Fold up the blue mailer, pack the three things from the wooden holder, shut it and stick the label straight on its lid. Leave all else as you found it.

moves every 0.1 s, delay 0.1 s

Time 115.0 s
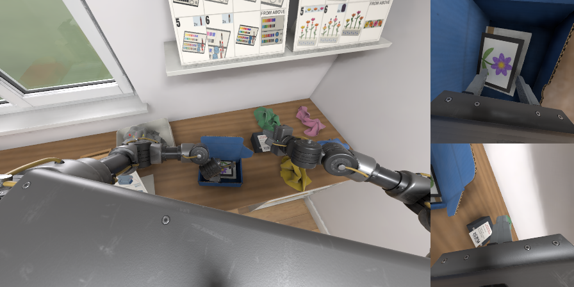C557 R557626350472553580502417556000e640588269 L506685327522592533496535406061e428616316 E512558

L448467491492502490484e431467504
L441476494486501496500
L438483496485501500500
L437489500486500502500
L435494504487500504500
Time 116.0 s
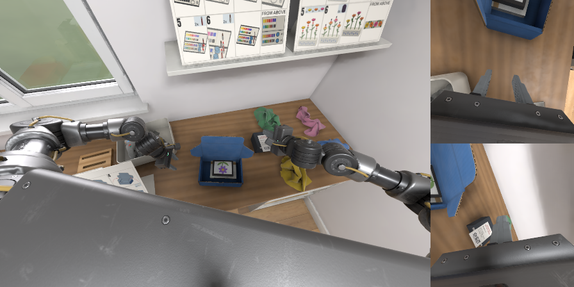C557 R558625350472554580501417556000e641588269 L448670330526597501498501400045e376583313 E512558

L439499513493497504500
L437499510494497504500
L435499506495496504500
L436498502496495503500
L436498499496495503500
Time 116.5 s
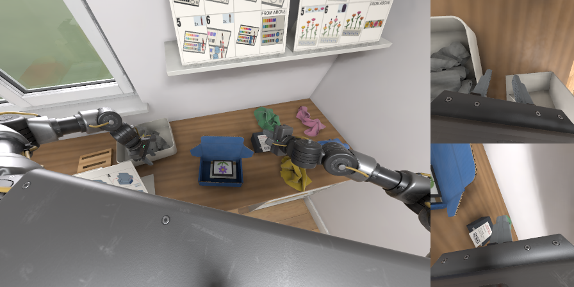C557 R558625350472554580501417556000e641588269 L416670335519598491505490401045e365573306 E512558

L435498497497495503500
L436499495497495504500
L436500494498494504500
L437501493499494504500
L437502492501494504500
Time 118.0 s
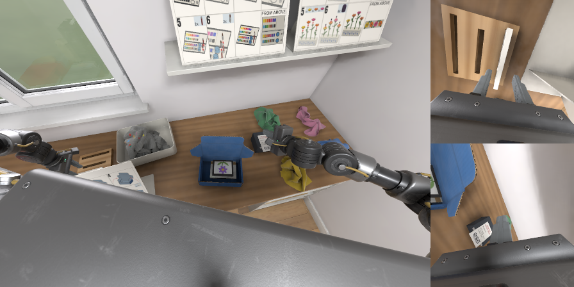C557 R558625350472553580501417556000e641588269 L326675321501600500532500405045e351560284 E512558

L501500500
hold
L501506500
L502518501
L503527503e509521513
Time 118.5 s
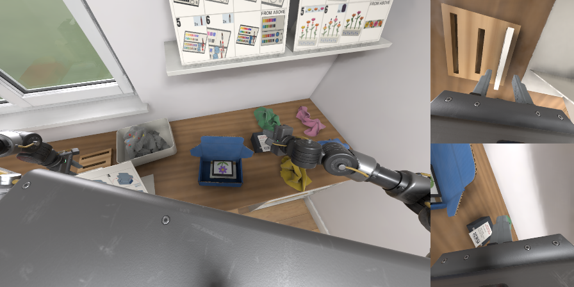C557 R558625350472553580502417556000e641588269 L326676321500600500532500405045e351561284 E512558

L503530504
L503523504500500500460
L502513500500500501460
L500503500500500501460
L500499499500500500460
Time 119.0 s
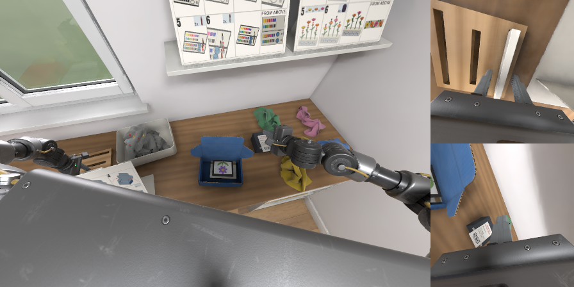C557 R558626350472554580501417556000e641588269 L327687321500600500532500405035e355571288 E512558

L501499500500500500472
hold
hold
L500500500
L500491500
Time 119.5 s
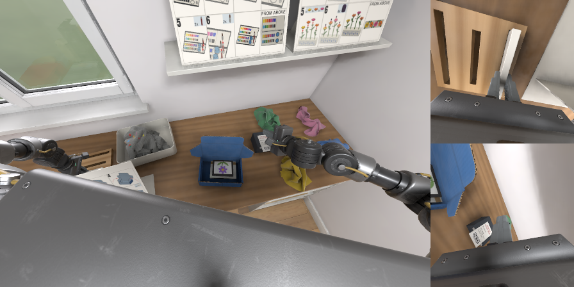C557 R558625350472554580501417556000e641588269 L327687322500600500532500405011e355571289 E512558

L500475500
L506461504500502500500
L519454511500506499500
L533455519501509498500
L544460524502511499500
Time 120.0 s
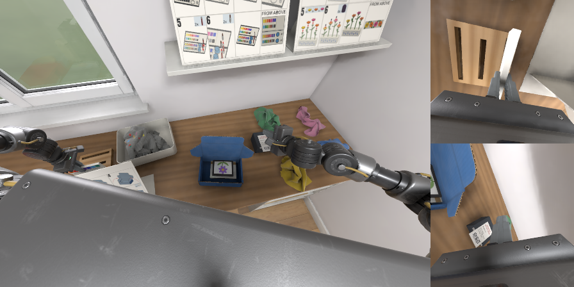C557 R558625350472553580501417556000e641588269 L332672325500600500527500404011e351559285 E512558

L551468527502512500500
L555473528503512502500
L556476526504513503500
L556477523505513504500
L556479521507513505500
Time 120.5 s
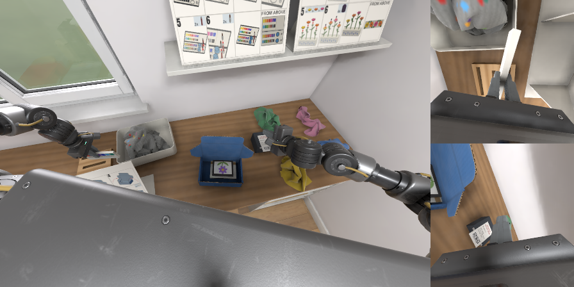C557 R558626350472554580501417556000e641588269 L358656338497600506506506400011e350553283 E512558

L557481519509514505500
L559484518511514505500
L559487516512514505500
L560492514513513504500
L561496513514513504500e513517524
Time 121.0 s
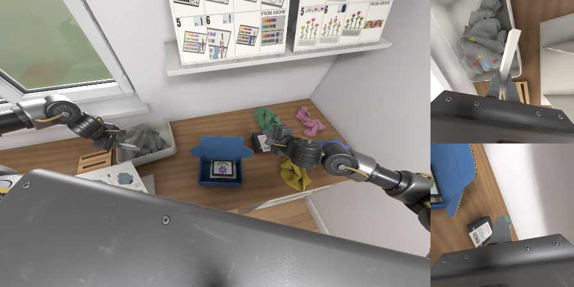C557 R558625350472554580501417556000e641588269 L387648347491596525480523405011e352556289 E512558

L561501510515511503500e516520526
L562505508515510502500e520525528
L562510502514509502500e524532529
L561514496513508501500
L560518489512506500500
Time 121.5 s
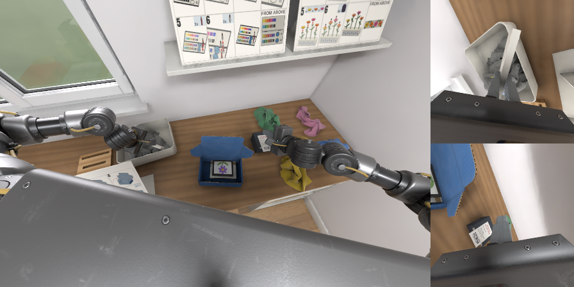C557 R558625350472554580501417556000e641588269 L418650351494587550463544418011e361567302 E512558

L556520481511503499500
L549519477507501497500
L542517476503500495500e531540507
L539516477500500494500e526546492
L538514478497499492500e517554468
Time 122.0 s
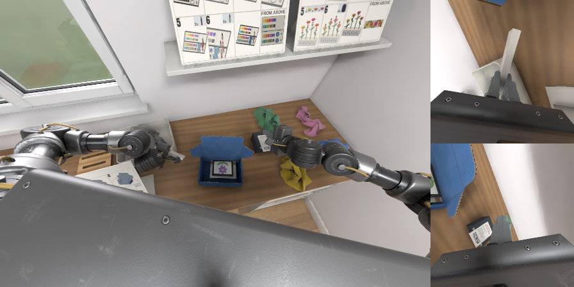C557 R558625350472554580501417556000e640588269 L443659341500580560462556426011e377589311 E512558

L537513477495497490500e511551457
L540509478494496488500e514544462
L547506479495496487500e525546461
L553504482496495488500e534545467
L558502487498493491500e547544472
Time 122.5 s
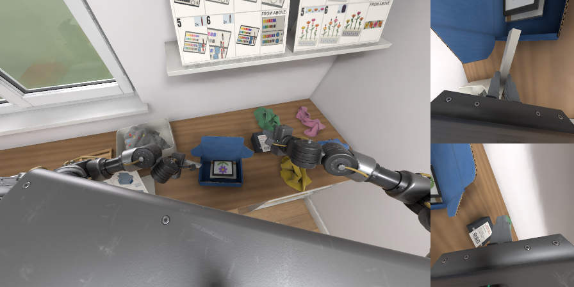C557 R558625350472554580501417556000e641588269 L465666330512584553477555419011e387614293 E512558

L562498493500491494500e559538485
L563498499501490497500e568532495
L559499507501491501500e570522507
L558505514499491503500e572514513
L553510517497491504500e568505517
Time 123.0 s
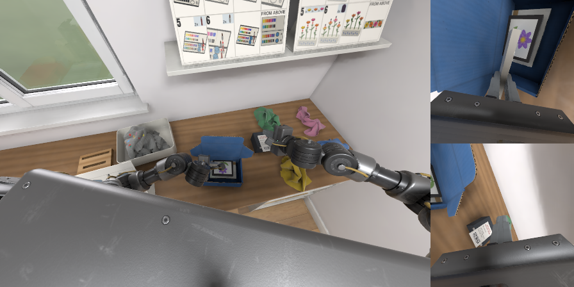C557 R558625350472553580502417556000e640588269 L495666329508583555493555417011e417632286 E512558

L536508513498494503500e546500513
L515503505
hold
hold
hold
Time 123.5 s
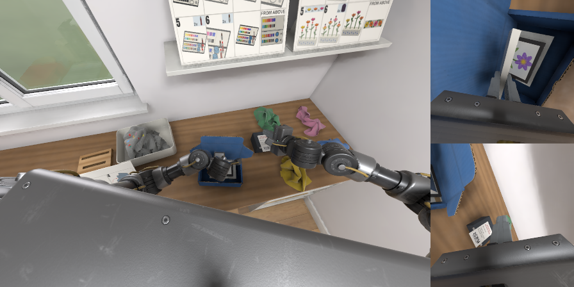C557 R558625350472554580502417556000e640588269 L507669334502585553497553415011e436632291 E512558

hold
hold
L501500501
hold
hold
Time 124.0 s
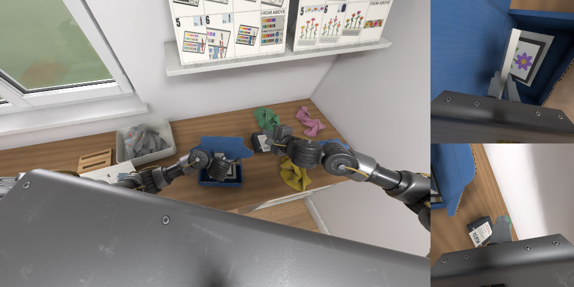C557 R558625350472553580502417556000e640588269 L507669334502585553497553415011e435632291 E512558

hold
hold
L504509503
L507518506
L506524509
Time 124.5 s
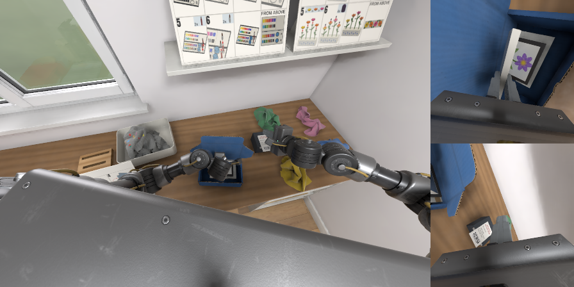C557 R558625350472553580502417556000e640588269 L508671335502585553497553415011e436632293 E512558

L504524509
L501521508
R497498497 L500517507499500499523
R486490485502502500500 L500510504
R474482473504503499500 L500504501
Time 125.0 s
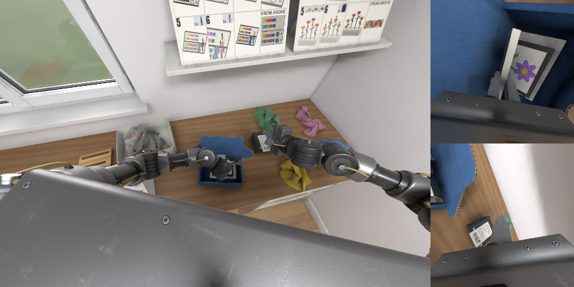C557 R557625349472553580502417556000e640588269 L509682339502585553497553415011e436623308 E512558

R467478471505502500500 L500503496
R466477478505500501500 L499505493
R464477486506499503500 L499506493
R459475496507497505500 L500509494
R458479506507498505500 L500509496
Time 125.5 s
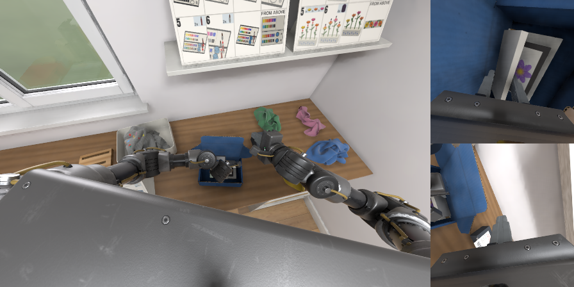C557 R539614338471546584504413549000e626610264 L509684337502585553497553415034e436622309 E512558

R455486519507499503500e375566467 L499506497
R458504527502501501500e378544474 L498503496
R465520532498502498500e412518493 L499501491
R476535533493503496500e449504505 L500493485
R486544531490501496500e472499510 L502475478
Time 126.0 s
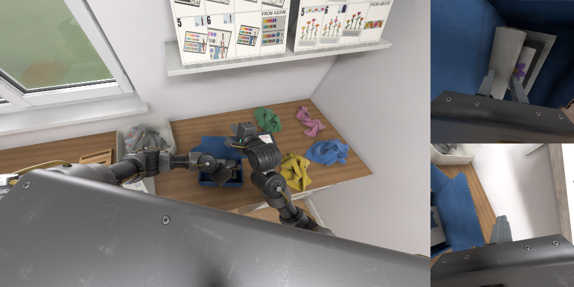C557 R519615349469543585505411546000e577636252 L510687334502585553497553415034e437622310 E512558

R493541524490500497500e481499507 L501466477
R497525511493500498500e489499503 L499477486
R498508503e496499501
hold
hold
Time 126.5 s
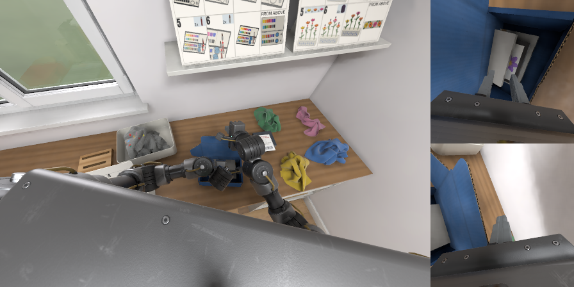C557 R516628357472553580502417556000e567636255 L509677327502585553497553415034e435630297 E512558

L501500500
hold
L500499498
L499499498
hold
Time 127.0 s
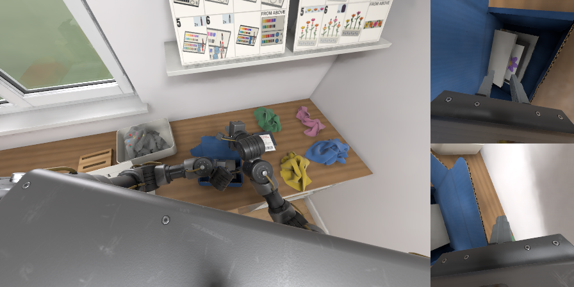C557 R516628357472553580502417556000e567636255 L509677327502585553497553415034e435630297 E512558

hold
hold
L500500499
R500500499
R500502492 L488493498497495495500
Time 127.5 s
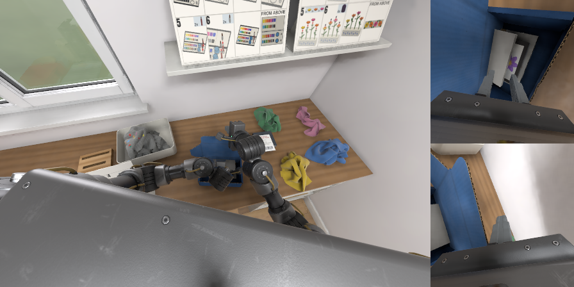C557 R516628357472553580502417556000e567636255 L509677326502585553497553415034e435630296 E512558

R500505481 L471484498494488487466
R499505471501500500500 L456478497493484481500
R498503467502500500500 L450476497494482478500
R498502467503500500500 L449478499496481476500e447502442
R498503469 L451480502498481475500e447495444
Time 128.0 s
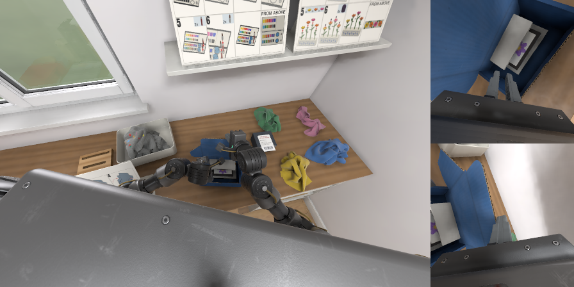C557 R516629345472552581502416554000e573637251 L492668325514588546530540413007e419635278 E512558

R499505476504501500500 L460483504500484478500e445485461
R499507485507501500500 L470487506502488483500e449480480
R499509491509500499500 L477490508503491486500e457480491
R499511494508500499500 L480493509503491488500e469484487
R499517496510500500500 L481494511504490486500e478488474
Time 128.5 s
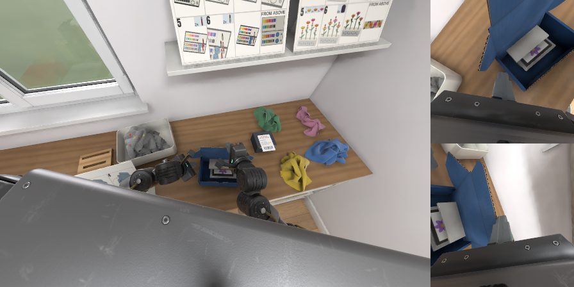C557 R516631336472542586502410544000e575639241 L475662327531580552559526424000e395628260 E512558

R499527499514500500500 L477494516506486481500e485490460
R499538501510500499500 L475493522510483477500e495495451
R499538504499499500500 L479492528513480476500e511503452
R500537509489499500500 L486493534516479477500e529512459
R500534518483499501500 L495493537518478479500e546520470
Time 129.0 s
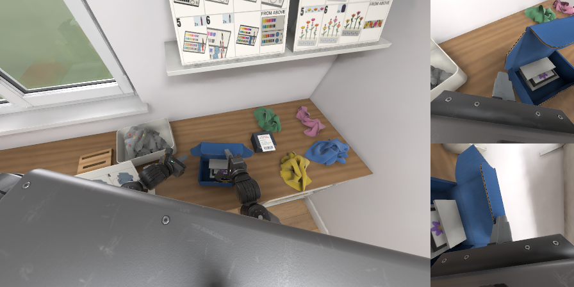C557 R515643335472532591502406534000e583639234 L465658337539558572584510446000e389625243 E512558

R501519515484500500500 L501494532515482483500e547520481
R501490498490501500500 L502497519509489491500e530512491
R507467485 Le512504497
R519459483499500500500
R527462498499499497500
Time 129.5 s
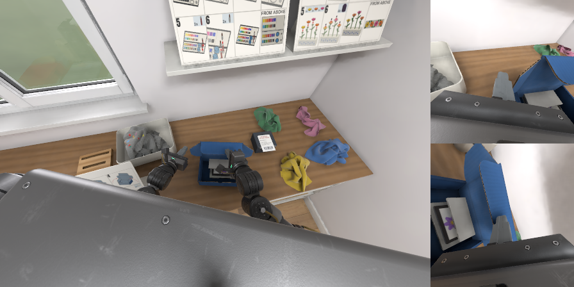C557 R517642335472547584502413550000e582638239 L464657347532537587594501466000e404631234 E512558

R526467524497499492500
R525473545495500487500
R526479553495500484500
R531488548495500483540
R540503537494500483540
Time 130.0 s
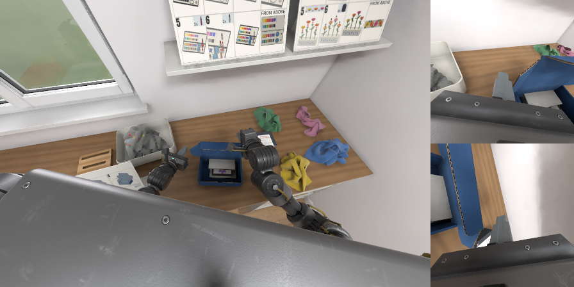C557 R530628350481557580486418555000e585634254 L464657346531538587594501466000e404631234 E512558

R545519523493499485540
R543535509491497488540
R535546497490496492540
R524552486489495496540
R514544481491495499540
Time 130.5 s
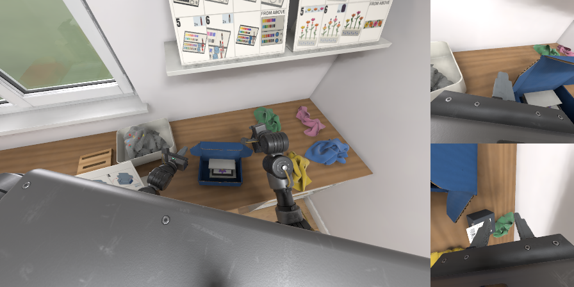C557 R550643358491571570467432565056e567637252 L464657347531537587594501466000e404631234 E512558

R506525486495497500530
hold
hold
hold
hold
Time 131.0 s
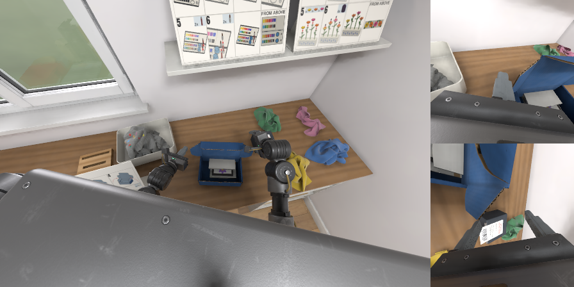C557 R552652353489576565464436568094e556638245 L464657347531537587594501466000e404631235 E512558

hold
hold
L500500501
hold
hold
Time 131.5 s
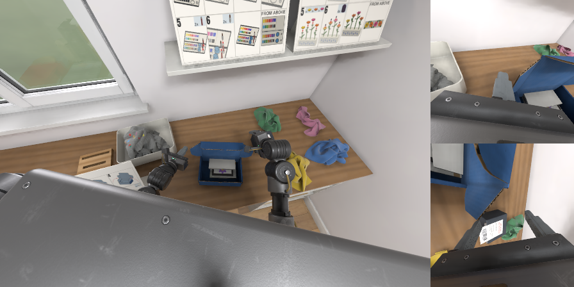C557 R552652353489576565464436568094e556638245 L465657347531537587594501466000e404631235 E512558

hold
R500500500
R499500500
R491499500 L508500498
R481498498501501500500 L517500496500500499500
R478499490 L520500488500496499500
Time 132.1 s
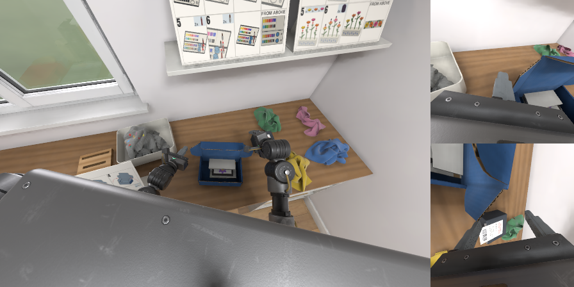C557 R551652353489576565464436568094e558638245 L465657347532537587594501466000e405631235 E512558

R482500482 L516500481500492500500
R481498480500500500500 L517500477500491500500
R478496482 L519501480500493500500
R477497488 L521501487500500500500
R478498494 L521501494500508500500
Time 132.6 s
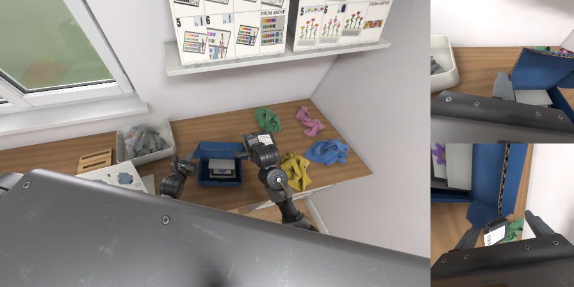C557 R541650346490575566465436568094e578638246 L474657339523537590597500476000e423634224 E512558

R480500497 L517501499500515500500
R483503497499499501486 L513503499500518500500
R490514488501501504500e505501491 L508506489499515500500
R496524477505503507480e515503475 L506509478499511500500
R501525471510499506500e526501466 L504513472500506500500
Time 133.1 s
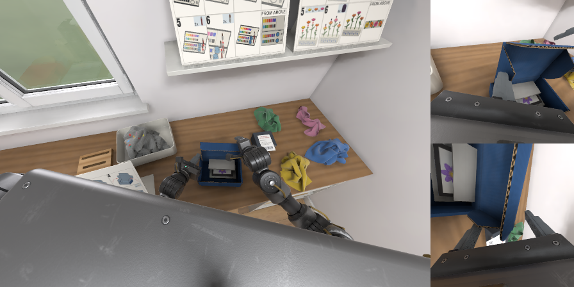C557 R533652343489575566466435568093e588635252 L482658335541537583590500456000e413633228 E512558

R500518469515492503490 L503517471
R498516471516487498500 L500521475
R497517474516486495495 L499523480
R497518478511489494500 L498524484
R498518480506493494500 L498522487
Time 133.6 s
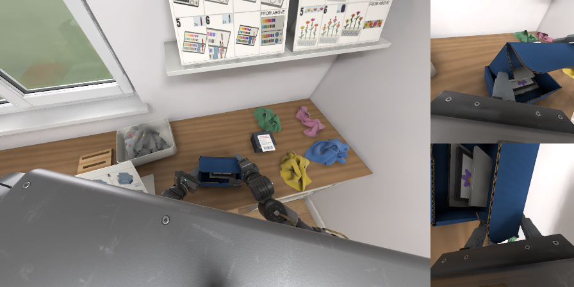C557 R532661329478557579460421546065e600634236 L482667323545537581587500451000e408629221 E512558

R499513487502496496500 L499515491
R499506494 L500507496
hold
hold
hold
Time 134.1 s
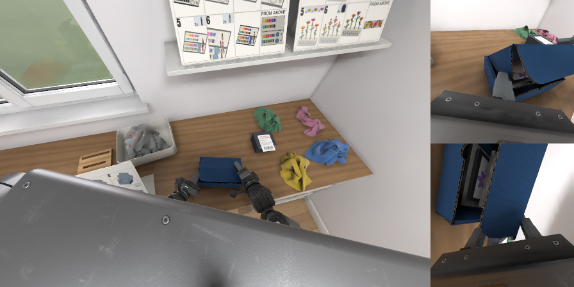C557 R532666324476554580453421539064e602633230 L482673319545537581587500451000e409628219 E512558

R500504498501496497500 L494498495
R501507495502492493500 L488494488
R502510493503490491500 L487481474
R502510493503491492500 L492470464
R501511495502494495500 L509471464
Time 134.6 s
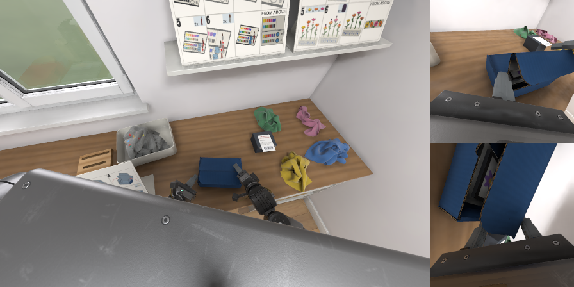C557 R532669321472554579443425532064e605632230 L478669311545537581587500451000e405624214 E512558

R500510497 L528479473500500500500
R500507499 L546491486
R501505500499500500500 L555500497
L560505502
L556508503
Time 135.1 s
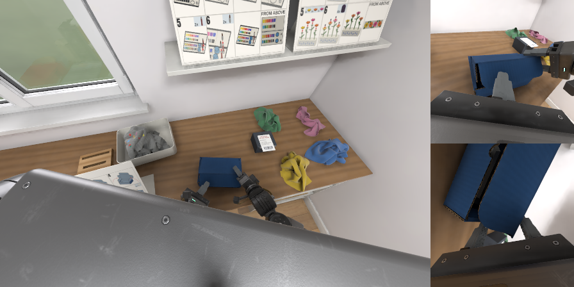C557 R532672321471554579439426528064e607631231 L497662303545537581587500451000e418622203 E512558

L536515507
L515522513
L500523519
R500503500499500499500 L496519520
R498504499501496494500 L496514513
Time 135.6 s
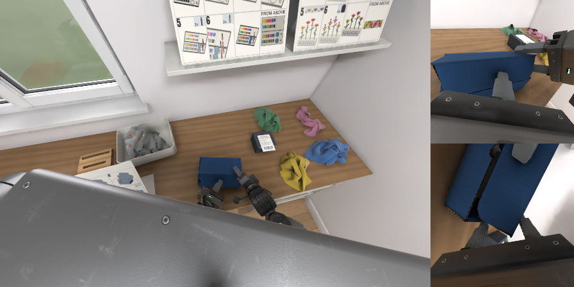C557 R532672321471554579439426528063e607631231 L509671308546537581587500451000e433629209 E512558

R496504498503493489500 L497511505
R496505497504491486500 L499510501
R496505497504490486500 L499511500
R496506496504490486500 L499510500
R497505497505490486500 L499507500
